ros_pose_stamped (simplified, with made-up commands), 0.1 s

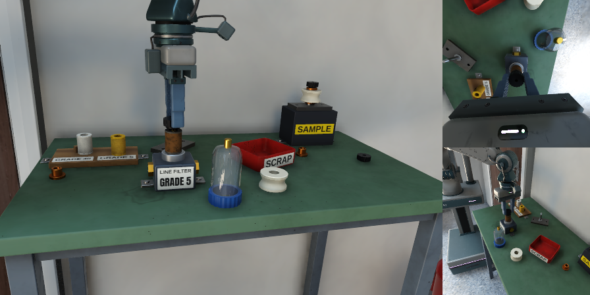R 595 293 124, 2 0 -100, 23 -97 0, 32. Camera 605 -289 266, 12 94 -32, 99 -11 5
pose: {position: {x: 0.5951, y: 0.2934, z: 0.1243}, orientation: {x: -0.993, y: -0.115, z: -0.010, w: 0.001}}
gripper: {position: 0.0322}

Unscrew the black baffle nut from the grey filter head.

pose: {position: {x: 0.5948, y: 0.2930, z: 0.1249}, orientation: {x: -0.993, y: -0.116, z: -0.010, w: 0.001}}
gripper: {position: 0.0472}
